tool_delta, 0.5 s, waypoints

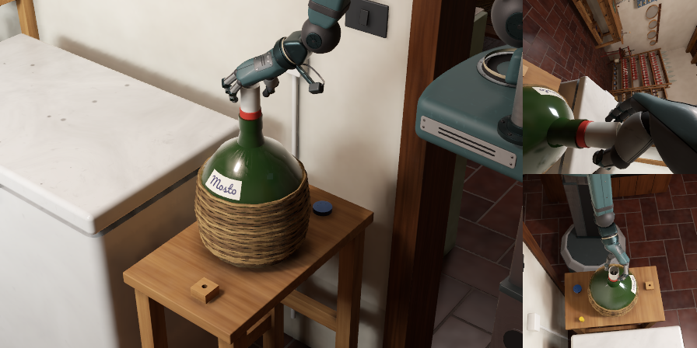R -37 868 1593, -14 83 54, -98 -6 -16, 51, tips 11 12 124, 21 79 126, 3 79 125. Camera 1958, -1 56 83, 100 2 0

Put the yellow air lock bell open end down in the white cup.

R497501495500500500506t504498500i500505499m501504500
